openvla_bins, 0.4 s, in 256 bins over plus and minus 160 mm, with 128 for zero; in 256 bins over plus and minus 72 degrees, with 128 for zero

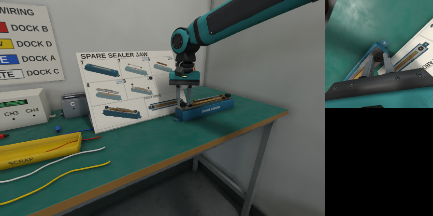R 84 -24 608, 1 93 37, -99 -3 11, 26. Camera 278, -1 -93 -37

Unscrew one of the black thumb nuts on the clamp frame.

128 128 128 127 51 98 39
